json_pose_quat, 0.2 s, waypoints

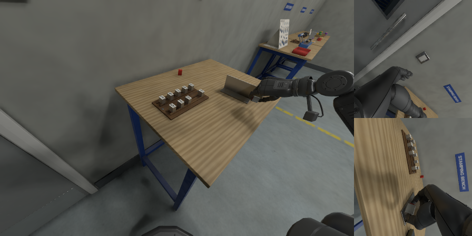R 467 -555 61, 48 -33 -81, 67 74 10, 14, tips 15 27 124, 15 66 125, 7 45 63, -10 43 56, -22 42 51. L 416 146 349, 64 -76 -5, -73 -63 25, 96, tips 15 12 123, 21 -106 124, 4 -106 125, -13 -107 122, -28 -104 102. Base. Camera 203 -37 348, 62 -33 -71, -38 -92 10
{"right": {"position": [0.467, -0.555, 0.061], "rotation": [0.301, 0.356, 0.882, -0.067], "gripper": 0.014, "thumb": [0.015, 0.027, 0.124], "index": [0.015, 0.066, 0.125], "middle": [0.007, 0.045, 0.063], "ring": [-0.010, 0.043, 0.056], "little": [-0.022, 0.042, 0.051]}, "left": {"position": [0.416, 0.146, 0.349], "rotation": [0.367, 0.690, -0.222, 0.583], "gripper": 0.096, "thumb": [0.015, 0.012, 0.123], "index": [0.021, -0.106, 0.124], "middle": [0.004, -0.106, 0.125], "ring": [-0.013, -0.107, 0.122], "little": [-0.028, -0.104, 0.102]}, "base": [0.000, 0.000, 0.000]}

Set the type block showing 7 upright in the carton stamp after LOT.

{"right": {"position": [0.451, -0.542, 0.076], "rotation": [0.119, 0.442, 0.889, 0.010], "gripper": 0.000, "thumb": [0.017, 0.046, 0.118], "index": [0.018, 0.046, 0.119], "ring": [-0.010, 0.044, 0.055], "little": [-0.021, 0.041, 0.052]}, "left": {"position": [0.416, 0.147, 0.349], "rotation": [0.367, 0.690, -0.222, 0.584]}}
